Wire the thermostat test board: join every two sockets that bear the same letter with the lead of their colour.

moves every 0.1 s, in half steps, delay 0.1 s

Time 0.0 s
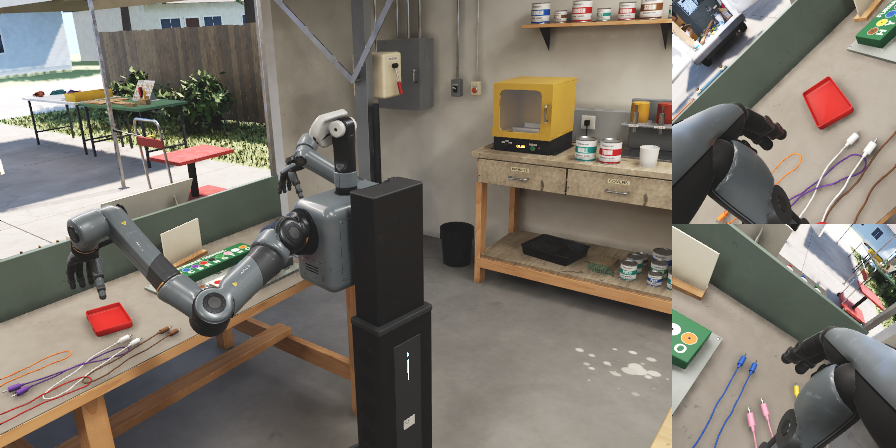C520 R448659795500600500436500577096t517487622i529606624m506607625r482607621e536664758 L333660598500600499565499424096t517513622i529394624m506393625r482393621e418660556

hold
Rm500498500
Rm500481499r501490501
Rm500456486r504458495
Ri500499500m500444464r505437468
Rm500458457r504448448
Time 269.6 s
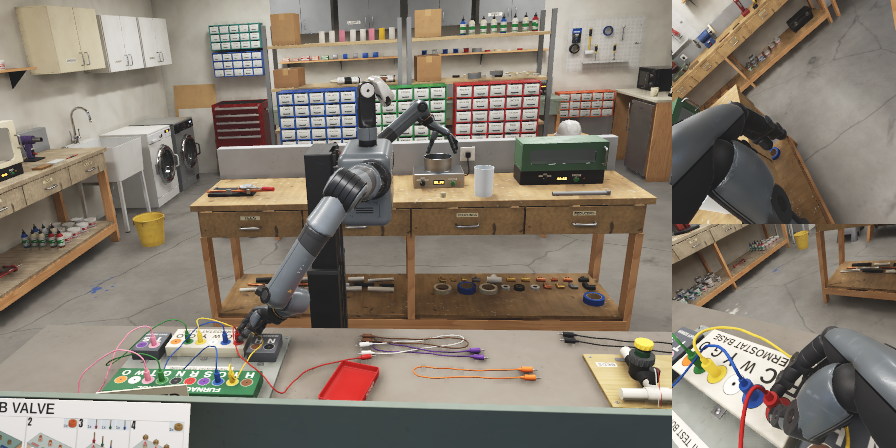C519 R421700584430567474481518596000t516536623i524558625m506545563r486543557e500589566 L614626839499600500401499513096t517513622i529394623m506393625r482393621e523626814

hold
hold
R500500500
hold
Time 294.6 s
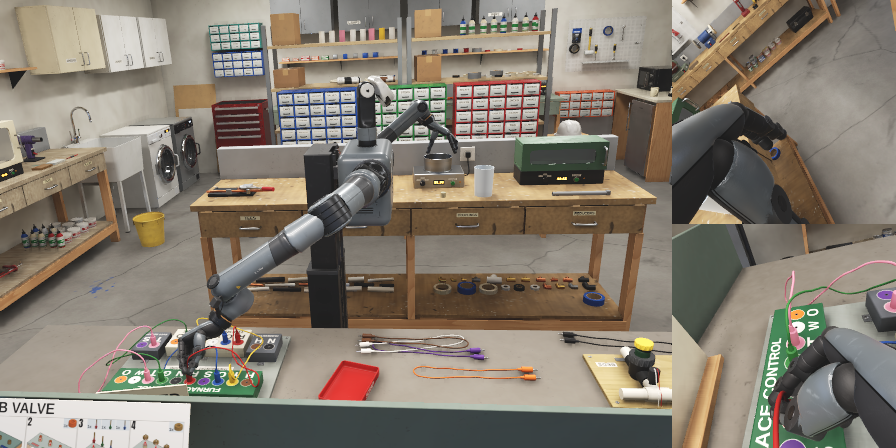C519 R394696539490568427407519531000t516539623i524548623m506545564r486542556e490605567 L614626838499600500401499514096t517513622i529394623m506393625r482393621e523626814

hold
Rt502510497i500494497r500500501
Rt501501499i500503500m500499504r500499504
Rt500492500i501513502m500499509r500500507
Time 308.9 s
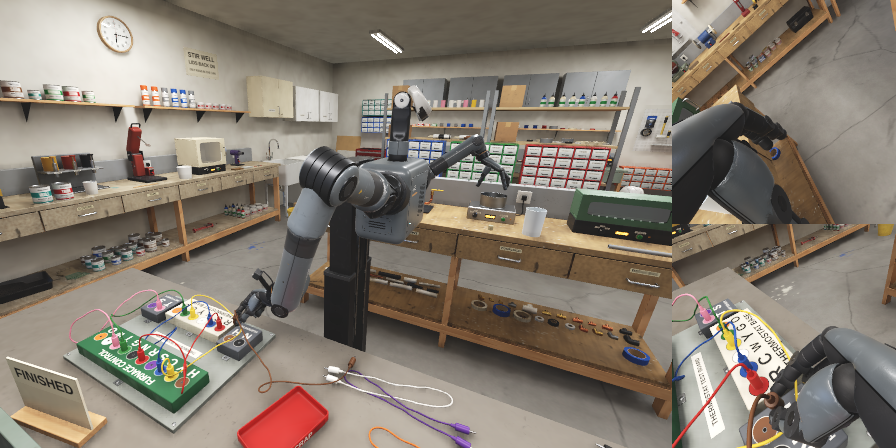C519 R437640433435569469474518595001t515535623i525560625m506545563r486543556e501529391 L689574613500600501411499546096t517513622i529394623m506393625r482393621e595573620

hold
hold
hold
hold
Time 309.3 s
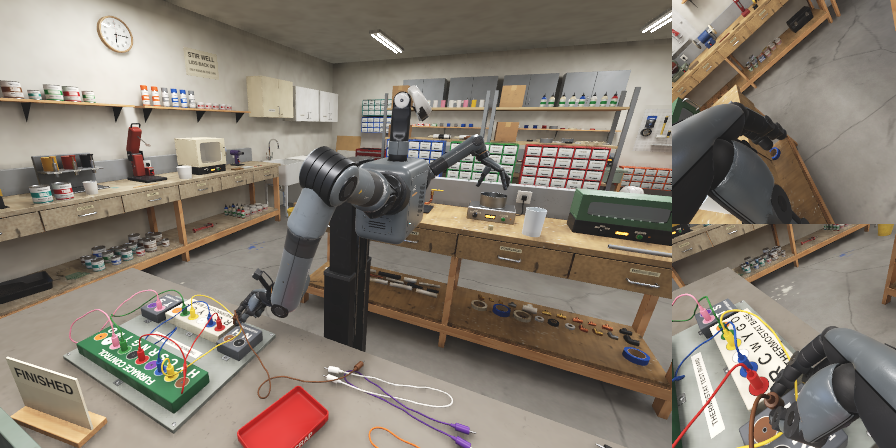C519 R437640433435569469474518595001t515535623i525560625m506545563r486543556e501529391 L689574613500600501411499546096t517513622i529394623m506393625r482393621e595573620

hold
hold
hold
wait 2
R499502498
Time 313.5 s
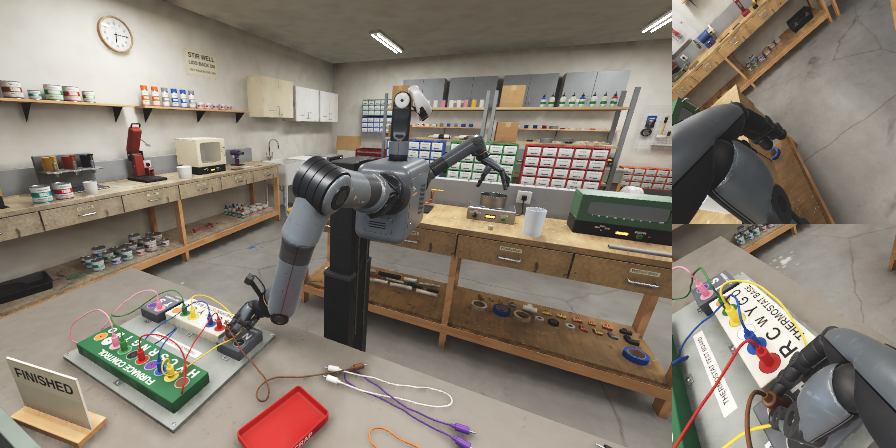C519 R433647428438566459475533591000t515535623i524558624m506545563r486543556e497533391 L689574613500600501411499546096t517513622i529394623m506393625r482393621e595573620

R498510499i499485494
R498508499t504517494
hold
hold
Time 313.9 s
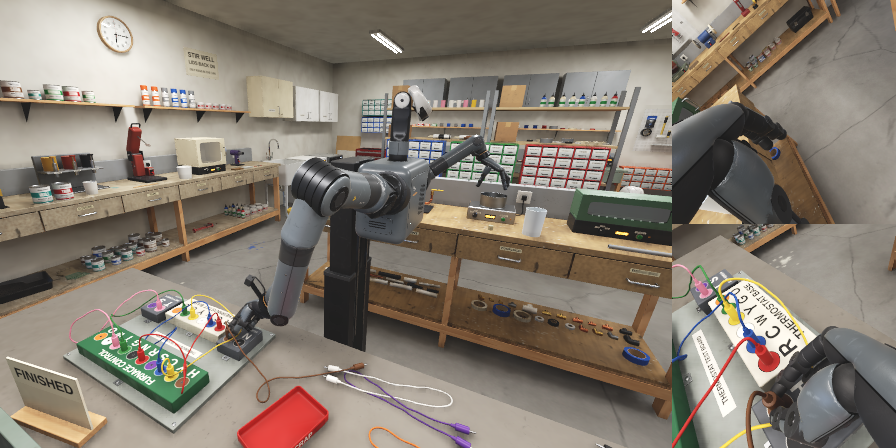C519 R433648428437566459475533591000t514535622i524558624m506545563r486543556e497534391 L689574613499600501411499546096t517513622i529394623m506393625r482393621e595573620

hold
R498500499500500500500
hold
R498502499
hold
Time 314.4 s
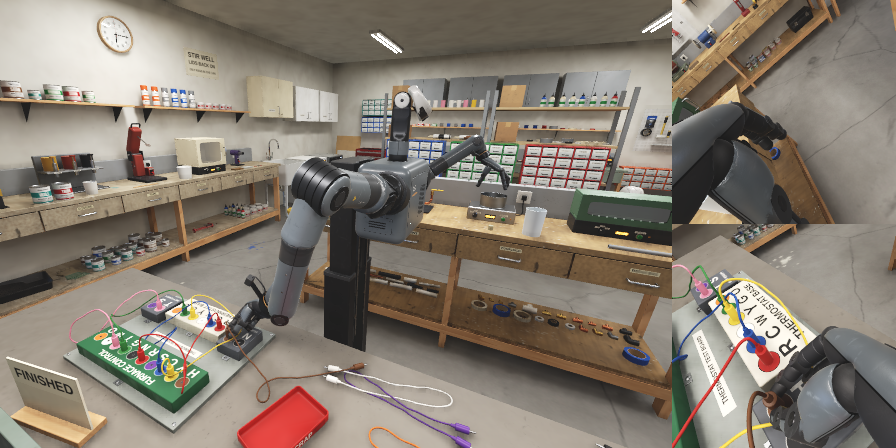C519 R433648428437566459475533591000t514535622i524558624m506545563r486543556e497534391 L689574613500600501411499546096t517513622i529394623m506393625r482393621e595573620

R500500500
hold
hold
hold
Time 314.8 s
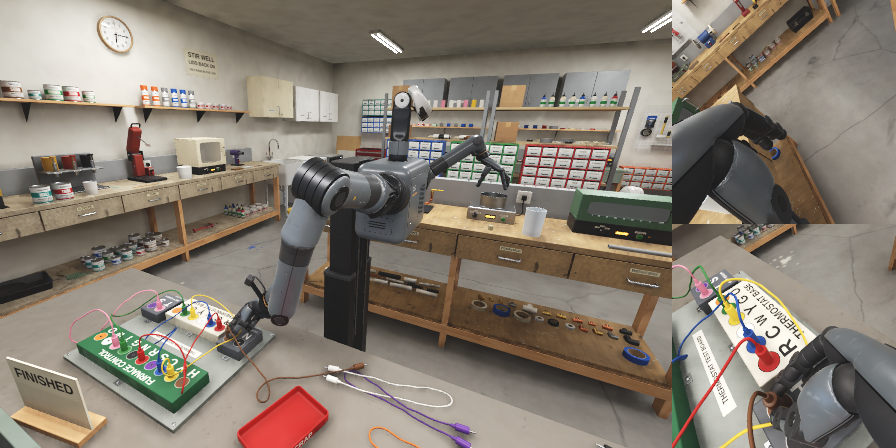C519 R433648428437566459475533591000t514536622i525558624m506545563r486543556e497534391 L689574613500600501411499546096t517513622i529394623m506393625r482393621e595573620

hold
R498502499t502508498i499492497
R500506500t500499500i500499500
R500506500i500501500
Rt500499500i500502500
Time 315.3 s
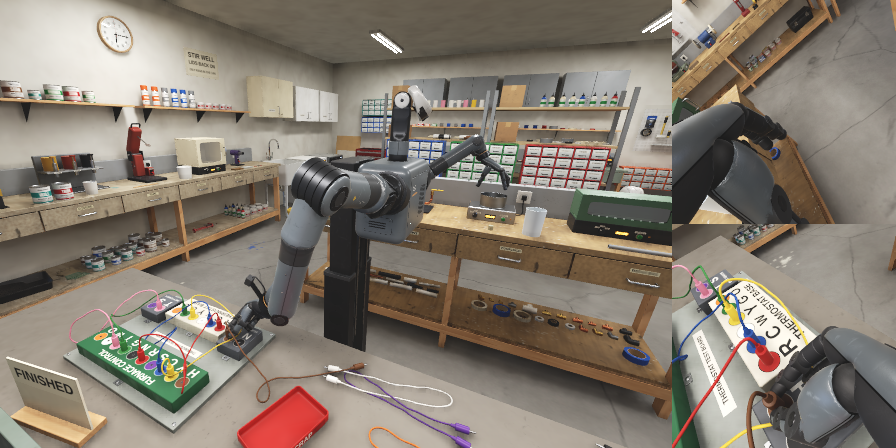C519 R433648428437566459475533591001t514535623i525558625m506545563r486543556e497534391 L689574613500600501411499546096t517513622i529394623m506393625r482393621e595573620

R499504498t500499500i500503500
hold
Rt500499500
hold
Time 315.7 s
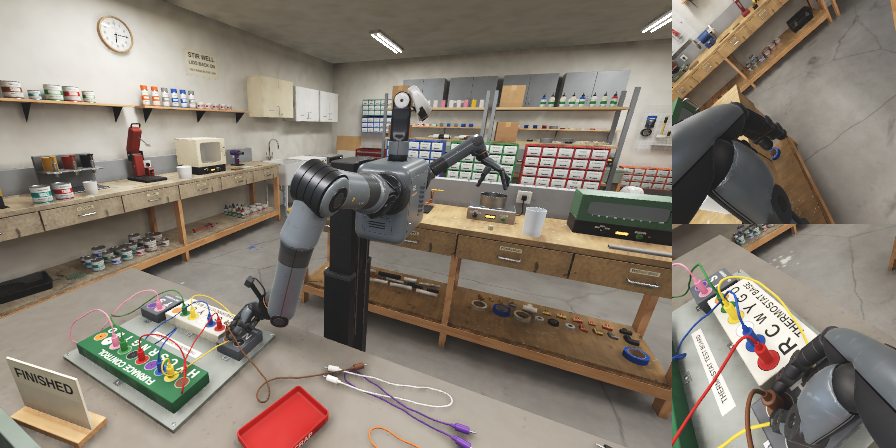C519 R433648428437566459475533591004t513533623i525562625m506545563r486543556e497534391 L689574612500600501411499546096t517513622i529394623m506393625r482393621e595573620

Rt501499500m500499503r500499502
Rt502498501i500501500m500499507r500499505
R500494500502500501500t502498501m500498507r500499505
R500486500508500502500t502498501m500500506r500499503
R498480499511500505500m500500504r500499505
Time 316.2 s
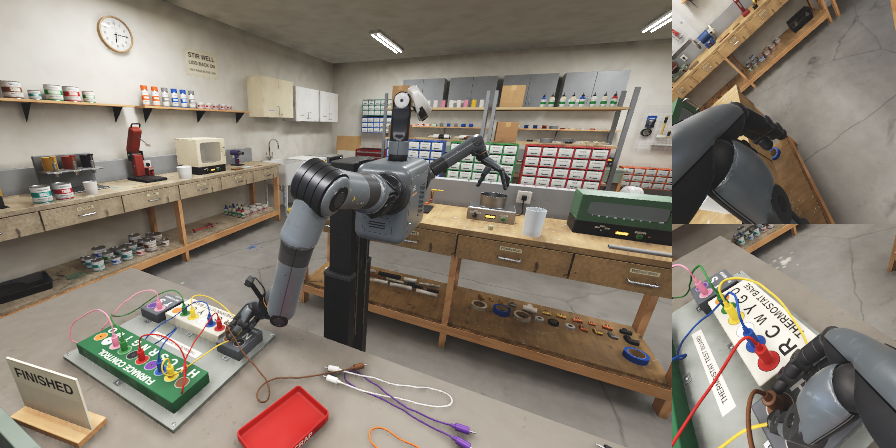C519 R433648428437567460475532591006t515531623i525563625m506543570r487542561e497534391 L689574612500600501411499546096t517513622i529394623m506393625r482393621e595573620

R498480499512500508500m500501504r500499505
R498480499512500508500
R499480498513500506500
R499484498509500505500r500500501
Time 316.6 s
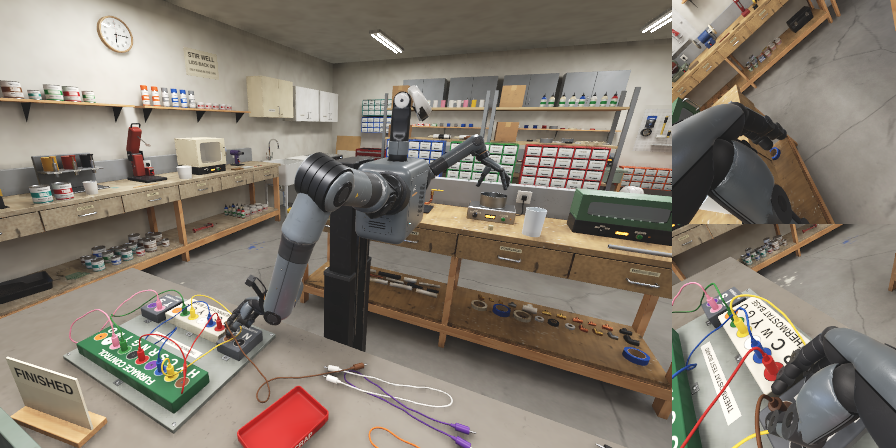C519 R433643428434567466474522594007t516530624i525563625m506544574r487541566e499531391 L689574613500600501411499546096t517513622i529394623m506393625r482393621e595573620

hold
R500498500
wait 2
Rt501506500i500495500
R498502499
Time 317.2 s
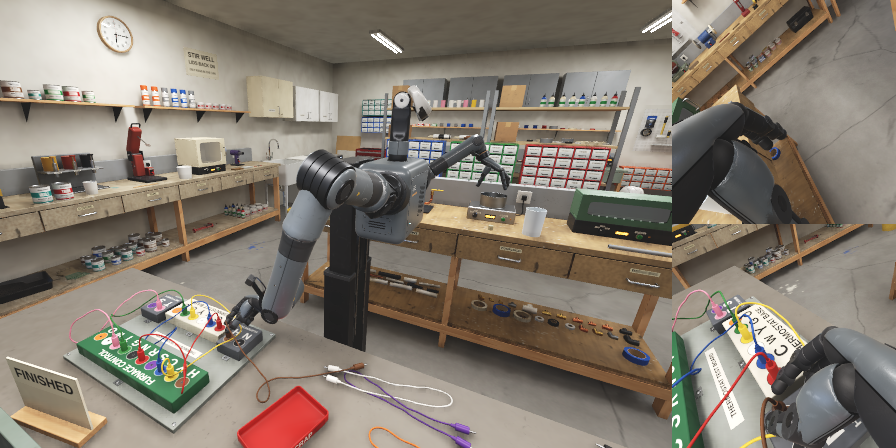C519 R432642428433567467473519594007t516530624i525563625m506544575r487541566e500530391 L689574613500600501411499546096t517513622i529394623m506393625r482393621e595573620

hold
R498502499t500505500i500495500
R500504500t500505500i500495500
Rt500499500i500495500
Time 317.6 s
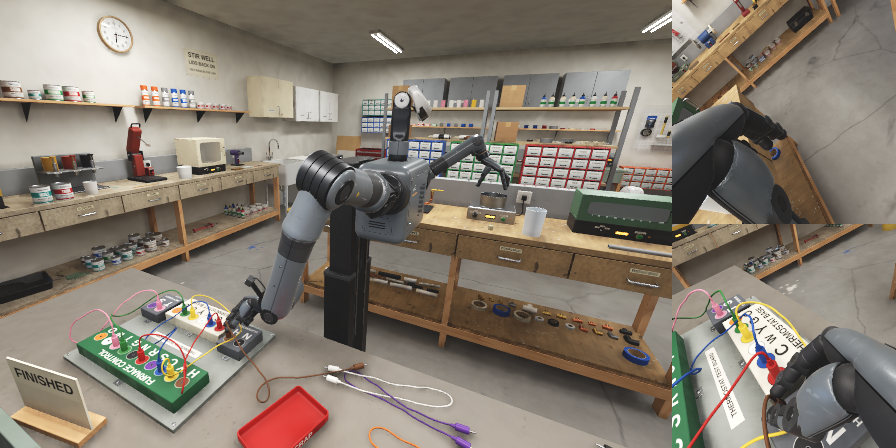C519 R432642427433567467473519594000t517536624i524557625m506544575r487541566e499530391 L689574613500600501411499546096t517513622i529394623m506393625r482393621e595573620

R500506500t500503499i500497499
R500510500t500509497i499493497m500500499r500500499
R500514500t501515495i499490495m500500497r500500497
R500518500t500516495i499489495
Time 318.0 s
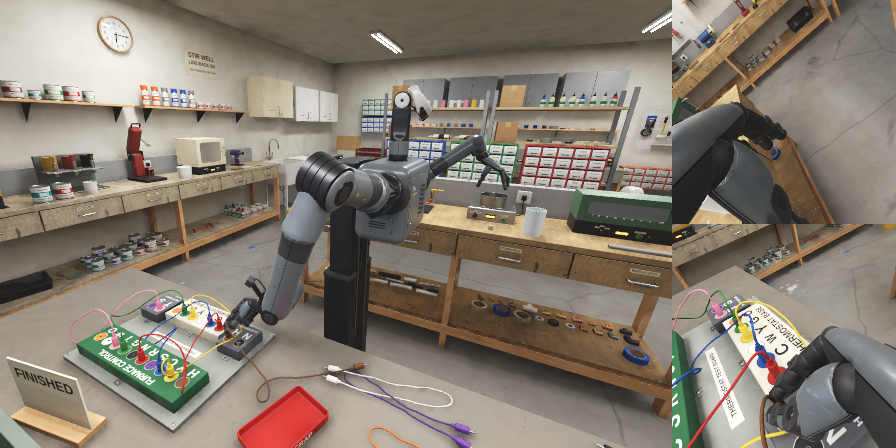C519 R432643427432566467473519594000t518536624i524554625m506544574r487541566e499531391 L689574613500600501411499546096t517513622i529394623m506393625r482393621e595573620

R500520500t500515495i499488495m500500497r500500497
R501522498t500515495m500500497r500500497
R498522499m500500497
R500524500m500500497r500500497
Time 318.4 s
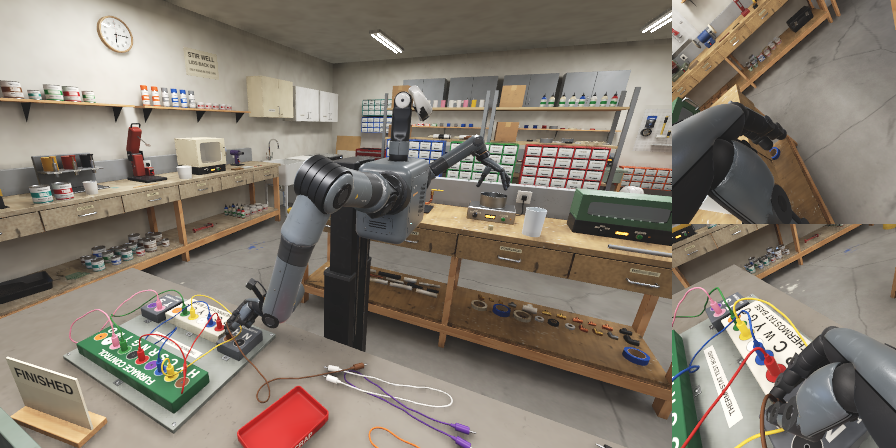C519 R432644427432566467473519594000t518536624i524554624m506544570r487541562e498533391 L690574613499600501411499546096t517513622i529394623m506393625r482393621e595573620

R500528500
R499532498m500500497r500501497
R495504496501500498500
R497502497501500496500
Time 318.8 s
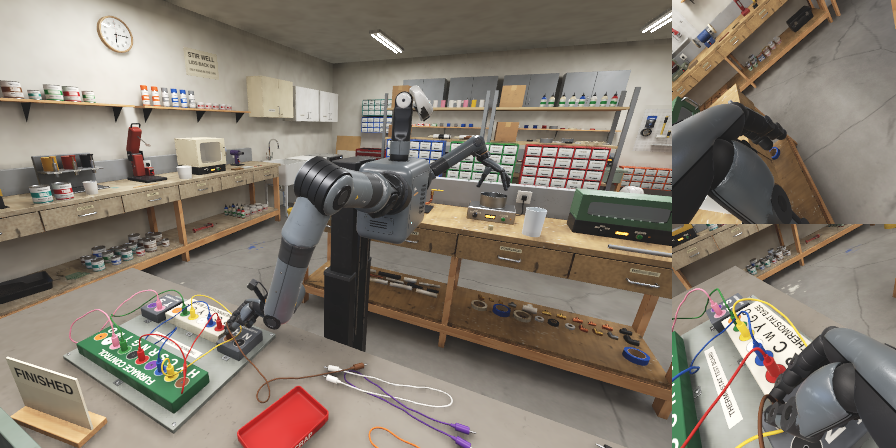C519 R432644428431565467473519594000t519535624i524553624m506544567r487541559e497534391 L690575613499600500411499546096t517513622i529394623m506393625r482393621e595573620

Rm500500497r500501498
hold
hold
hold
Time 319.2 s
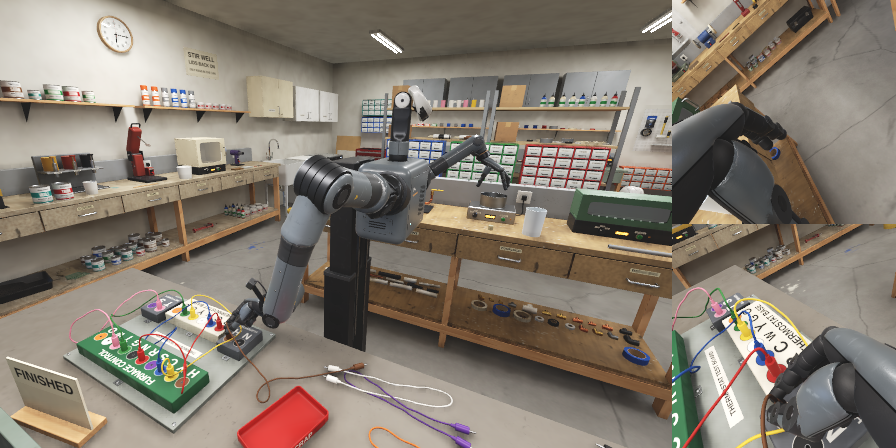C519 R432644427432565467473520594000t518536624i524553624m506544564r486542557e498533391 L690574613499600501411499546096t517513622i529394623m506393625r482393621e595573620

R498502499500500500500
hold
hold
hold
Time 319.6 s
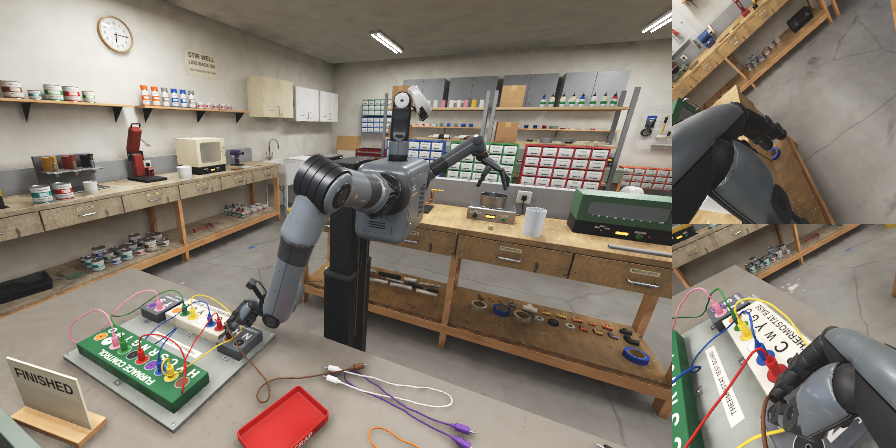C519 R432644427432565467473520594000t517537624i524553624m506544563r486542556e498532391 L689574612500600501411499546096t517513622i529394623m506393625r482393621e595573620

R500500500
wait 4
R500500500
hold
hold
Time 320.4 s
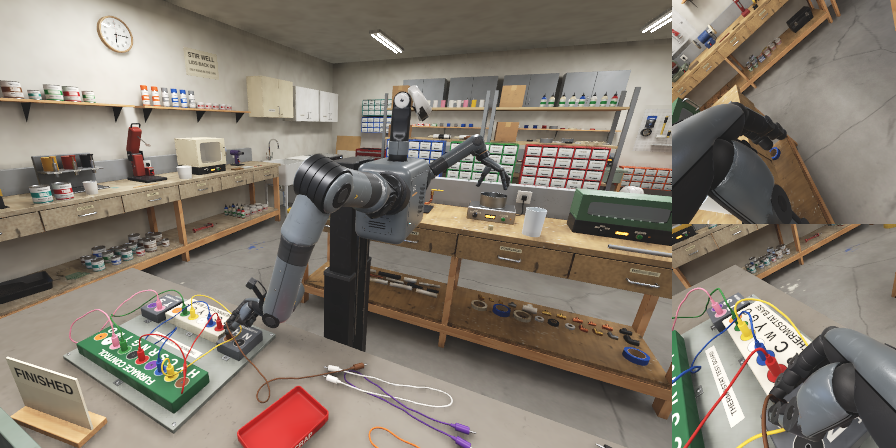C519 R432644427432565467473520594000t517537624i524554624m506544563r486542556e498532391 L689574612500600501411499546096t517513622i529394623m506393625r482393621e595573620

hold
Rt501513496i499490496m500501500
Rt501506498i500496498m500500504r500499503
Rt501496500i501506500m500500506r500499505
Rt500491500i501510500m500498509r500497507
Rt500491500i501510500m500499508r500498507
Rt500493500r500499506
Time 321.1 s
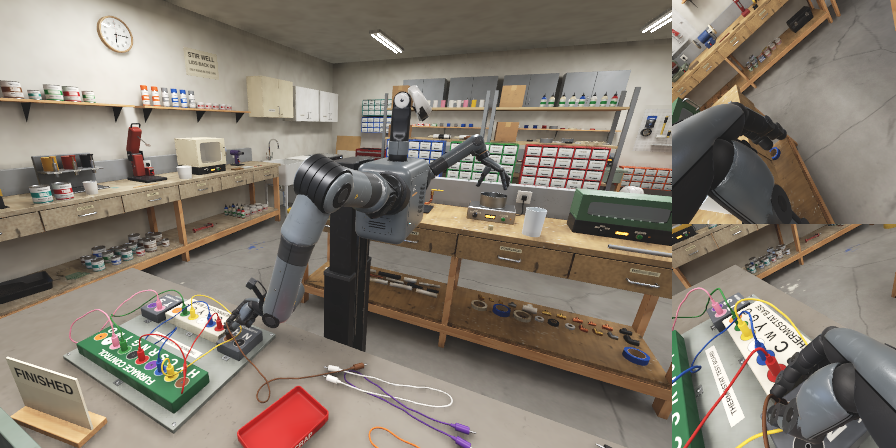C519 R432644427432565467473520594000t517534623i525558624m506544569r487541561e498532391 L689574612500600501411499546096t517513622i529394623m506393625r482393621e595573620

Rt500497500i500502501
Rm500501501r500501501
Rt500501500i500499500
Rt500501500
R505494504501500498500
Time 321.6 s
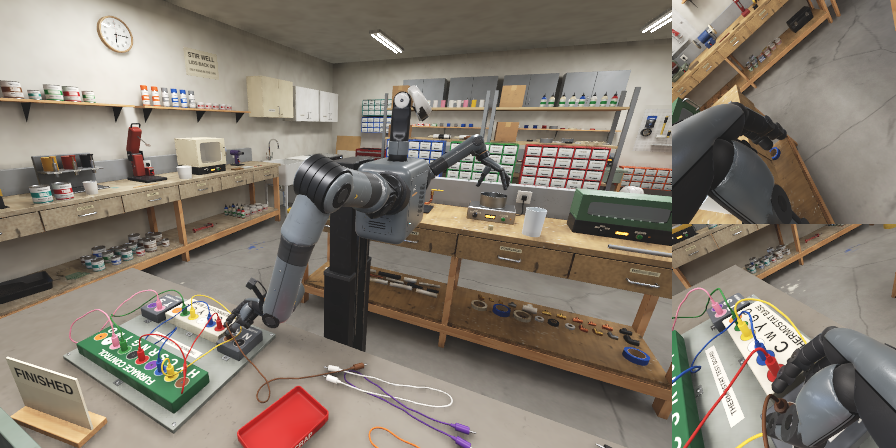C519 R432644427432565467473520594010t517528623i525564625m506544575r487540567e498532391 L689574613500600501411499546096t517513622i529394623m506393625r482393621e595573620

R519480512503500497500
R535456517505502497500
R546424512509504497500
R555416506518506495500
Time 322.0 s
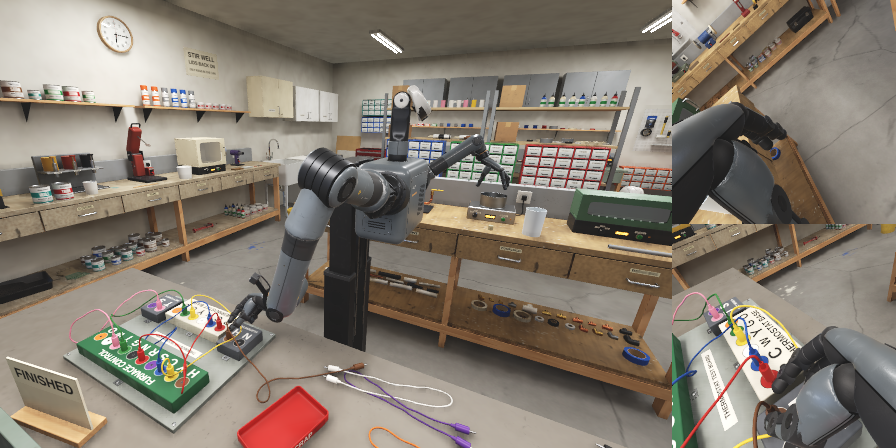C519 R436639429433567469474518595009t517529623i525564625m506544575r487540566e502527391 L689574612500600501411499546096t517513622i529394623m506393625r482393621e595573620

R558452495528510490500
R560492483534512485500
R564510476537514480500
R575516473544516474500
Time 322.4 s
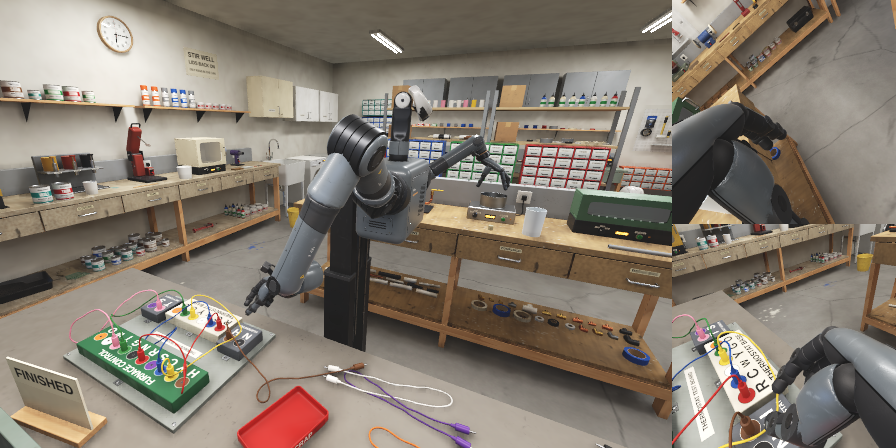C519 R448628429436575485480502598009t517529623i525564625m506544575r487540566e513514393 L690574613499600501411499546096t517513622i529394623m506393625r482393621e595573620

R588520473548518465500
R594520472546518458500
R596520473542518452500
R592520472535518446500
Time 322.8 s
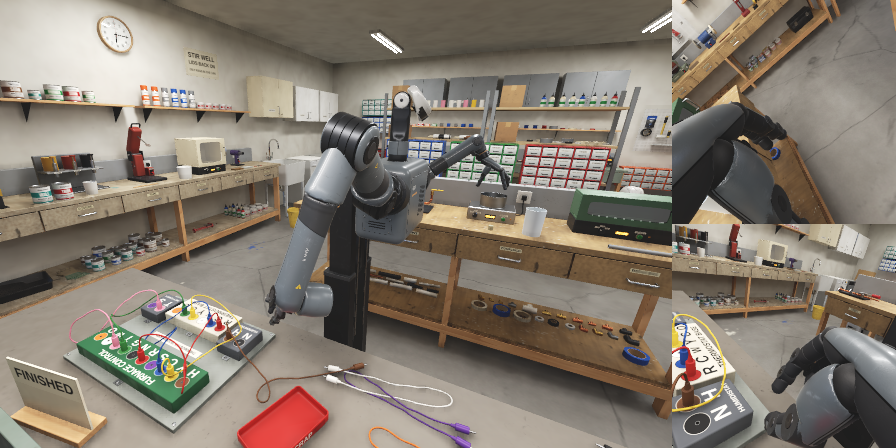C519 R466632425455587519488473596009t517529623i525564625m506544575r487540566e510513395 L689574612500600501411499546096t517513622i529394623m506393625r482393621e595573620

R590522473528518442500
R589522475521518439500
R591522478514518440500
R591522478509518438500
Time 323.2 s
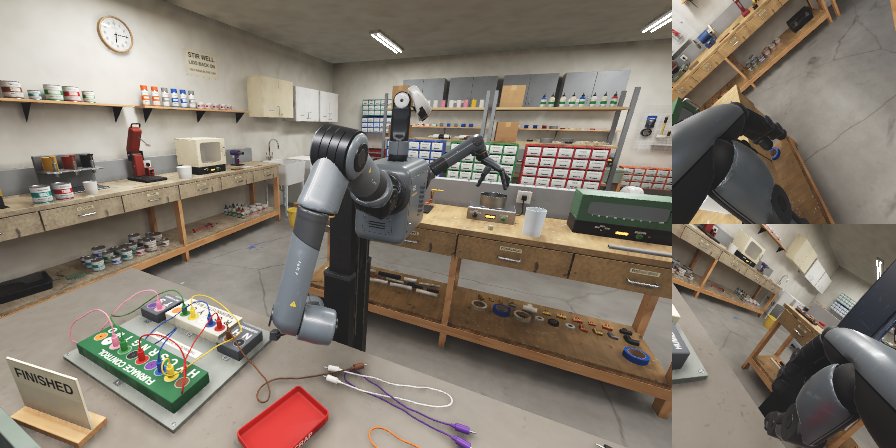C519 R487636420496590542485457589009t517529623i525564625m506544575r487540566e505518394 L689574612500600501411499546096t517513622i529394623m506393625r482393621e595573620

R590522479500516437500
R587522481492516437500
R585526482487518441500
R571538486486516452500
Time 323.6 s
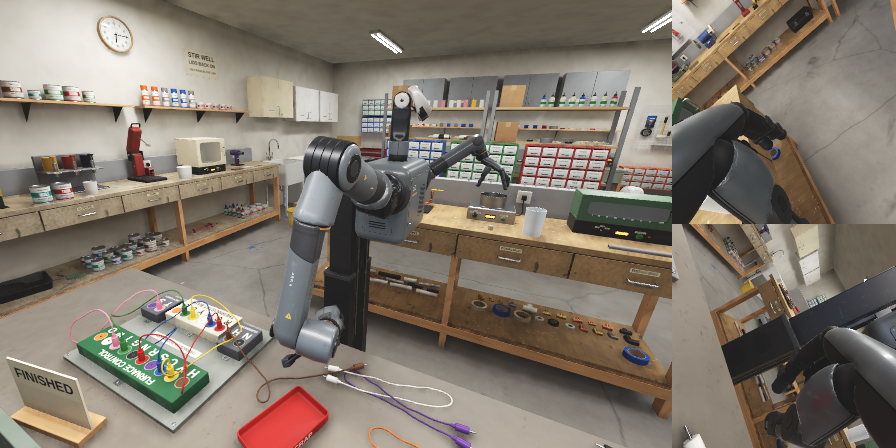C519 R508640416540581542478464591009t517529623i525564625m506544575r487540566e502523392 L689574612500600501411499546096t517513622i529394623m506393625r482393621e595573620

R552546489486510464500
R527548494491506481500
R509540499
R500524500
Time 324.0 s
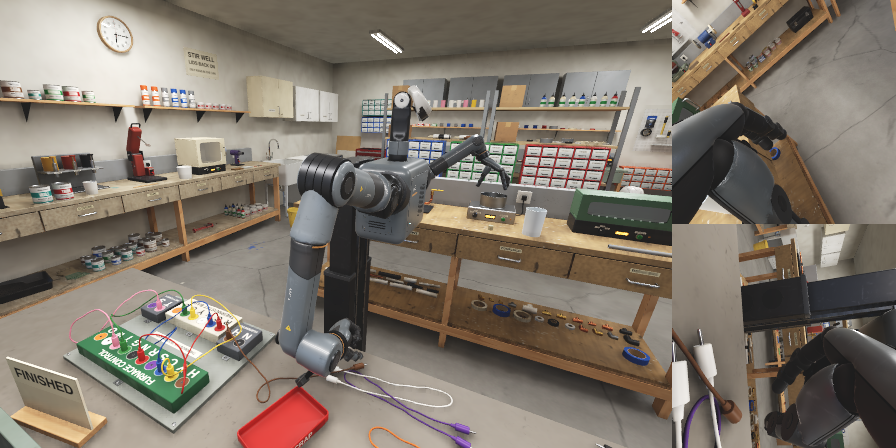C519 R520648414564570532478478595009t517529623i525564625m506544575r487540566e500532390 L689574613500600501411499546096t517513622i529394623m506393625r482393621e595573620

hold
hold
hold
R502502501499498502500
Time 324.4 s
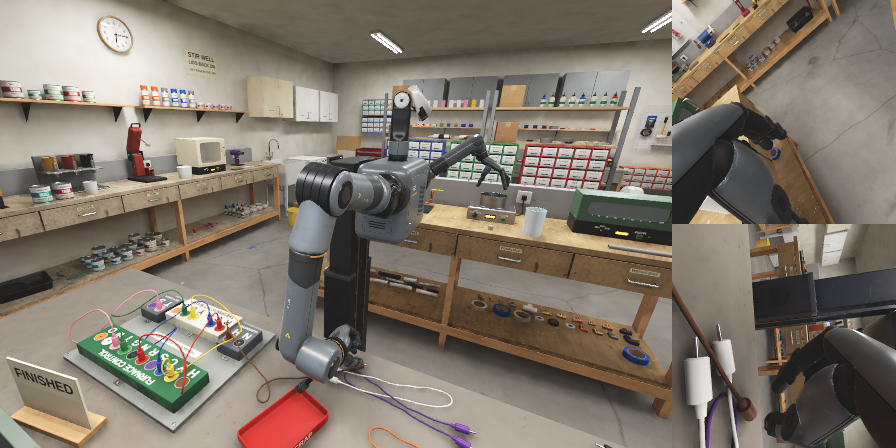C519 R521651414564570531478478595009t517529623i525564625m506544575r487540566e499534390 L689574613500600501411499546096t517513622i529394623m506393625r482393621e595573620

R502506499
R505510497498498501500
R504510499498496501500
R504508499499496502500
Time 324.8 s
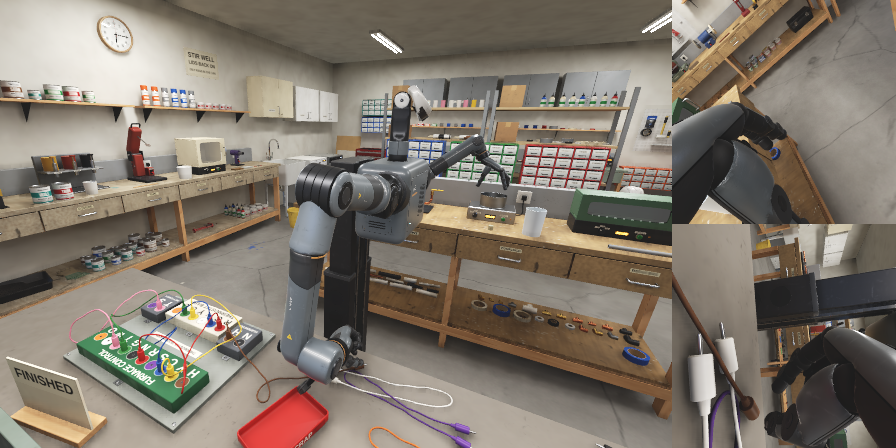C519 R521652413563571531477479595009t517529623i525564625m506544575r487540566e499535390 L689574612500600501411499546096t517513622i529394623m506393625r482393621e595573620

R504508499499496502500
R504510499
R502512501
R498512499
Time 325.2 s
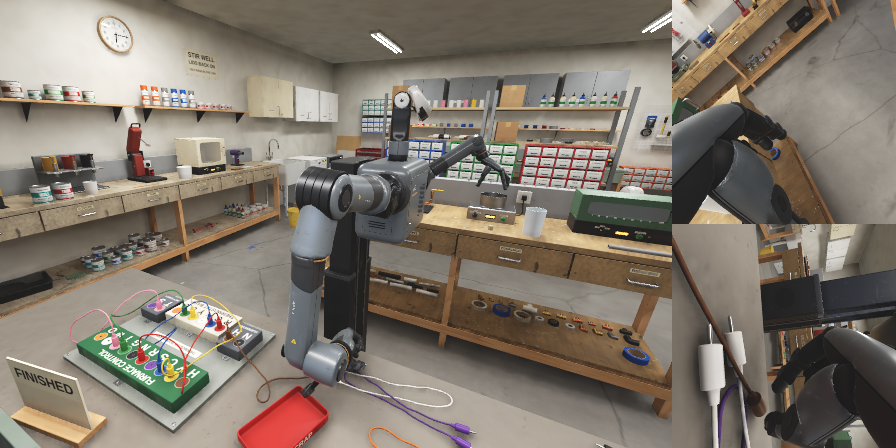C519 R522654413561572532475479594009t517529623i525564625m506544575r487540566e499537389 L689574613500600501411499546096t517513622i529394623m506393625r482393621e595573620

R498512499
R499512502
R499512502
R500510500
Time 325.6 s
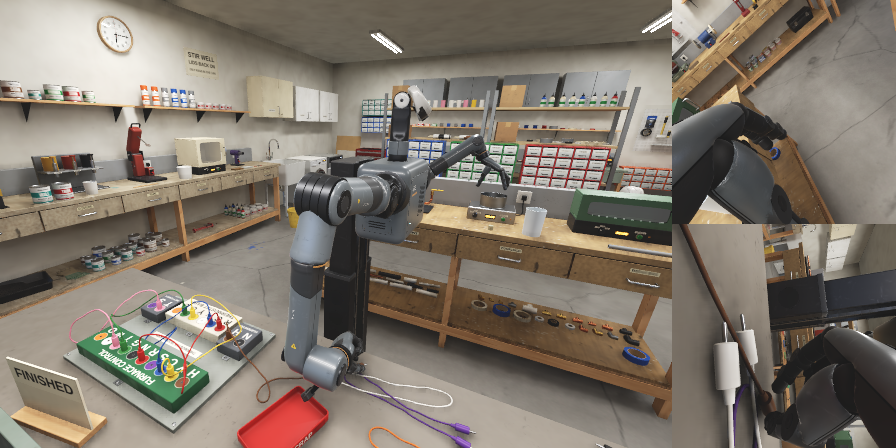C519 R522657413562572532475479594009t517529623i525564625m506544575r487540566e498539389 L689574613500600501411499546096t517513622i529394623m506393625r482393621e595573620

R500510500
R500512500
R500500500
hold
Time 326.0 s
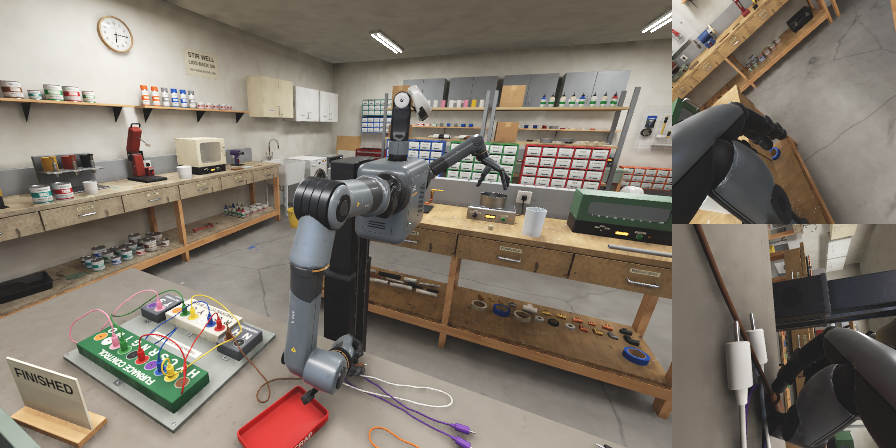C519 R522659413562572532475479595008t515530623i525564625m506544575r487540566e498541389 L689574613500600501411499546096t517513622i529394623m506393625r482393621e595573620

hold
Rt501499500
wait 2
R498506499t501500500i500499500
R498512499t501504500i500496500
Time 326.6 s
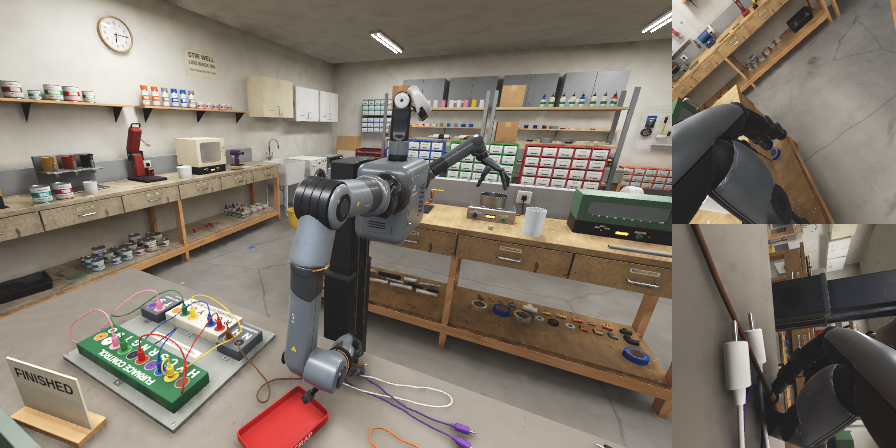C519 R522659413562572532475479595009t516529623i525564625m506544575r487540566e498541389 L689574613500600501411499546096t517513622i529394623m506393625r482393621e595573620

R500512500
R502512501499500502500t502503501i499496500
Rt502504500i499495500
Rt502505500
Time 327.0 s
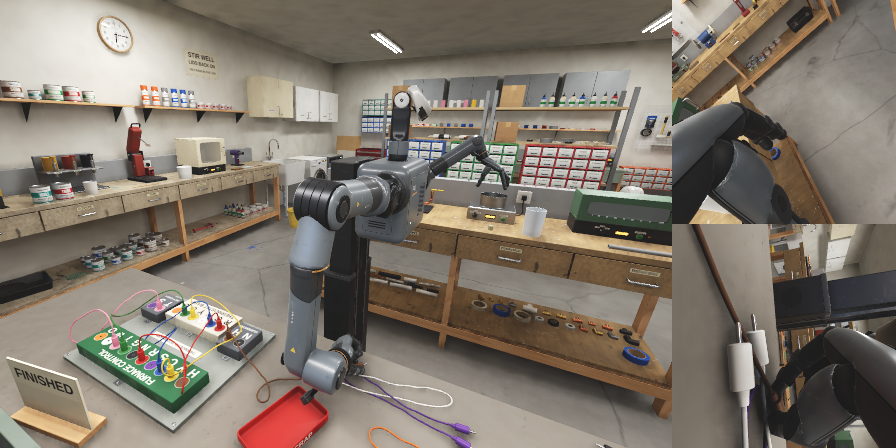C519 R522659413561572532475479594006t514531623i525562625m506544575r487540566e498541388 L689574613500600501411499546096t517513622i529394623m506393625r482393621e595573620

Rt502505500i499494500
R503512497t502501500i500497499
R503498497t502507498i499491497m500500499r500500499
R503482497t503514495i499485493m500500497r500500497
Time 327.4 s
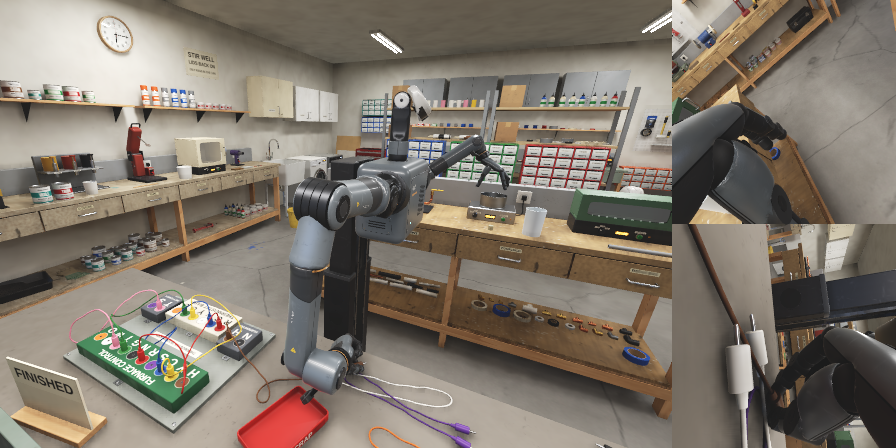C519 R521659414561572533475478594002t515533624i525560626m506544575r487540566e498542388 L689574613500600501411499546096t517513622i529394623m506393625r482393621e595573620

R502458501t503515495i499484494
R499448502t502509497i499490496m500500497r500500497
R499464502t503507498i500493498m500500497r500500497
R502486501m500500497r500500497
